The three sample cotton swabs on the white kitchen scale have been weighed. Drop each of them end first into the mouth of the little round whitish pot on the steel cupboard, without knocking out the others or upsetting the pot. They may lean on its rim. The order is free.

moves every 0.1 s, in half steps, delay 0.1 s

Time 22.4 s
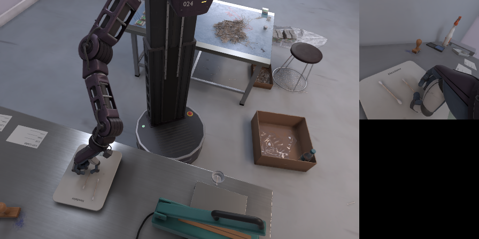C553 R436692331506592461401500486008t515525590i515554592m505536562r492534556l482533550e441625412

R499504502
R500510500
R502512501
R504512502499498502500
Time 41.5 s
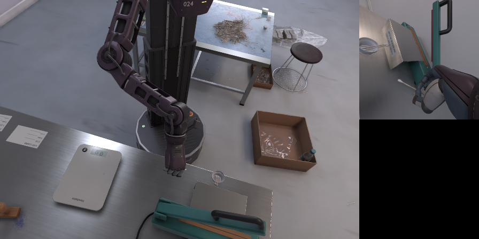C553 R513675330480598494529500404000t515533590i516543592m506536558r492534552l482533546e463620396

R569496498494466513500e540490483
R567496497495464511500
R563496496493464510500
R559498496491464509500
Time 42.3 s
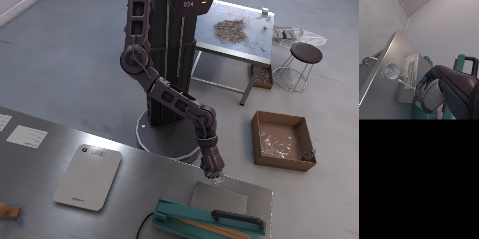C553 R539675326473592471574500432000t515533590i516543592m506536558r492534552l482533546e480617391

R538504493490466507500
R532506492489466506500
R525508494489468506500
R519508493492478503500
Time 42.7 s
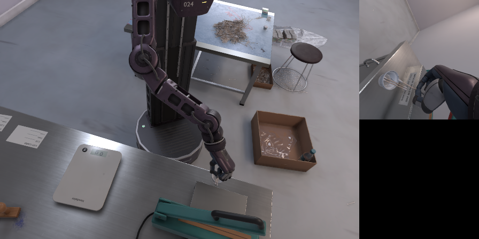C553 R546676324478588458588500453000t515533590i516543592m506536558r492534552l482533546e485616390

R511508494497490501500
hold
R504500502500498500500
R501500503
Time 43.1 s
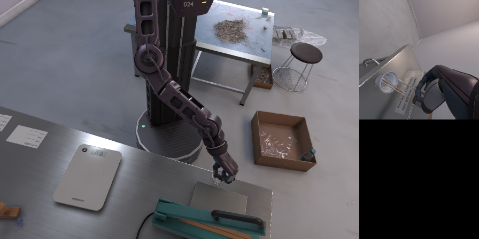C553 R549678322480587454592500460000t515533590i516543592m506536558r492534552l482533546e487615390

hold
hold
R500504504
R501512507
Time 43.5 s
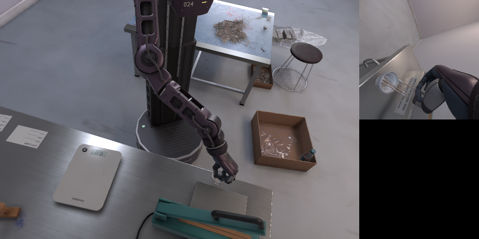C553 R549678322481587454592500461000t515533590i516543592m506536558r492534552l482533546e487615390

R504524511
R506532511
R506534511499500502500
R503530508
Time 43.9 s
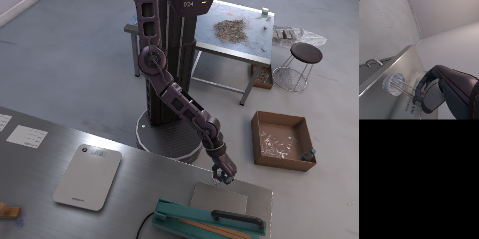C553 R549685324480587454592500461000t515533590i516543592m506536558r492534552l482533546e490618392

R502522505
R501512503
R501504503
hold
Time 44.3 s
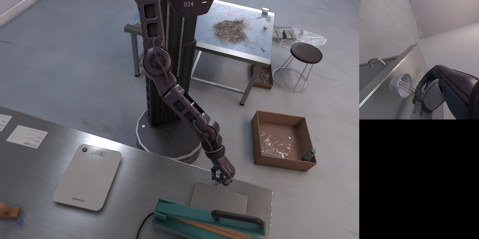C553 R549688324480587454592500461000t515533590i516543592m506536558r492534552l482533546e493620394

hold
Rt500501499i500499499
Rt500501500i500499500
Rt500498500i500502500
Rt500495500i499505500
Rt500489500i499513500m500500501r500500501l500500501
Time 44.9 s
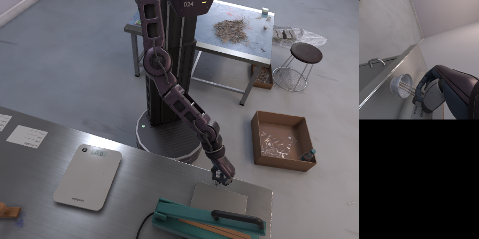C553 R549688324480587454592500461000t515532590i516544591m506536558r492534552l482533546e493620394

Rt500492501m500500502r500500502
Rt500495500i499507500m500501503l500500502
Rt500499500m500500503r500500502
R500488504501500498500
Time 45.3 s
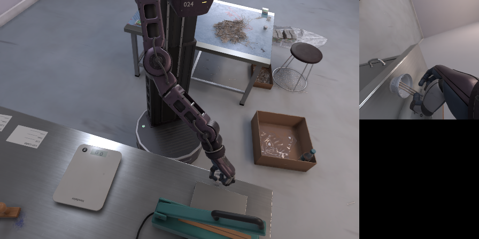C553 R549688324480587454592500461010t514523590i515556592m506537560r492534553l482533548e493620394

R498470504506502496500m499500502r500500502l500500501
R490446507511502494500l500500501
R477422512519500493500l500500501e433456470
R468418516522500490500
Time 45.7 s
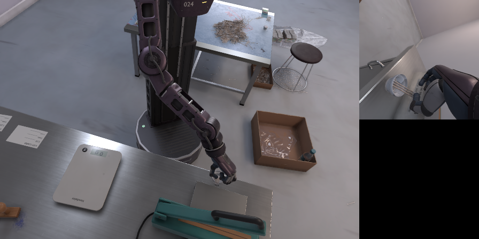C553 R548680325482590459592500460010t514523590i514556592m505536562r492534555l482533549e483615390

R467426516522500490500
R475448513519500491500
R487470509514498493500
R495486506510498498500
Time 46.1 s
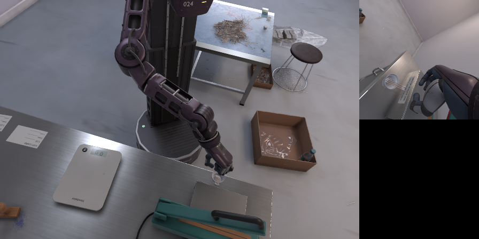C553 R542667328489596473592499460010t514523590i514556592m505536562r492534556l482533549e473608387

R499494502504500500500
hold
R503498503
hold
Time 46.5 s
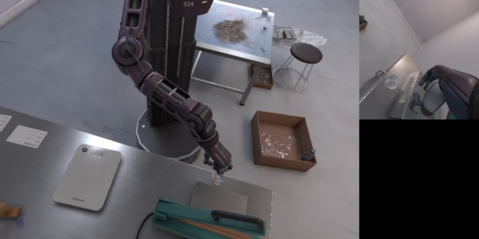C553 R542666328490596476592500460010t514523590i514556592m505536562r492534556l482533549e473608387

hold
hold
hold
hold
